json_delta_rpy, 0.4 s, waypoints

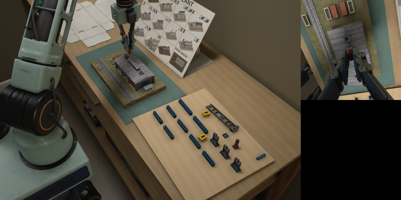R 476 344 162, -1 0 -100, 100 -2 -1, 11. Base. Camera 22 -524 871, 37 58 -73, 83 -55 -2

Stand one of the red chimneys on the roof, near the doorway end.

{"arm": {"position": {"x": -5.0, "y": 22.5, "z": -15.7}, "rotation": {"roll": 0.4, "pitch": -0.1, "yaw": 0.1}, "grip": 0.00}, "base": {"forward": 0.2, "left": 0.6, "turn_left": 0.0}}
